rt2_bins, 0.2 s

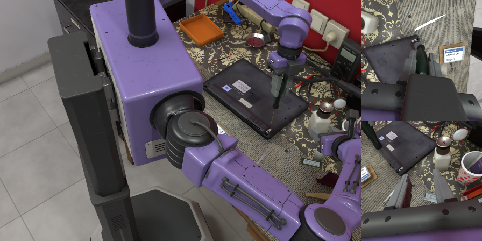R 511 -169 178, 20 79 -57, 97 -24 0, 42. L 447 -14 224, -12 -20 -97, -99 4 11, 23. Base. Camera -107 -685 1096, 21 59 -78, 94 -34 -1

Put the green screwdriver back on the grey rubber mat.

0 126 130 129 128 128 128 141 128 139 127 82 113 61 254 128 128 128
